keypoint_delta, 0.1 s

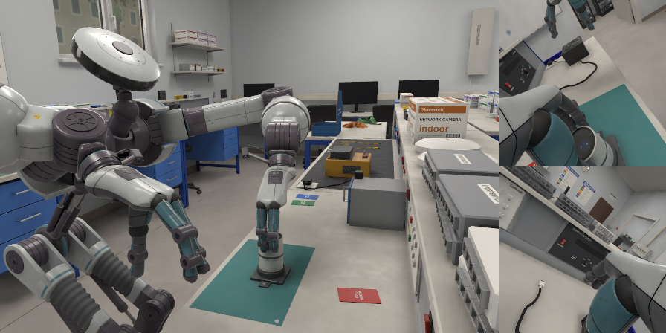R -134 264 507, 21 95 -24, 77 -31 -56, 119, tips 21 -14 152, 30 130 154, 6 130 154. L 42 363 818, 1 100 0, 17 0 99, 50, tips 22 -20 153, 34 -91 155, 9 -91 154. Base. Camera 458, -1 22 97, 100 2 0

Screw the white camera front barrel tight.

R500500500t500500500i500500500m500500500 L502500499509500480484500520t502482497i499509499m500508498 B500500500
